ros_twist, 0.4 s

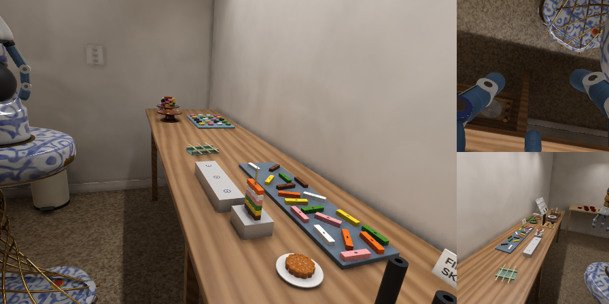R 245 -232 300, 0 0 -100, 0 100 0, 73, tips 0 -39 154, 41 24 152, -41 24 152. Base. Camera 689 -787 383, 5 95 -31, 100 -3 7

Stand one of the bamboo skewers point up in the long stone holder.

twist: {linear: {x: 0.000, y: 0.000, z: 0.000}, angular: {x: 0.00, y: 0.00, z: 0.00}}
gripper: {position: 0.029}
thumb: {thumb_x: 0.000, thumb_y: 0.033, thumb_z: -0.013}
index: {index_x: -0.043, index_y: -0.025, index_z: -0.009}
middle: {middle_x: 0.043, middle_y: -0.025, middle_z: -0.009}
cmd_vel: {linear: {x: 0.000, y: 0.000}, angular: {z: 0.000}}
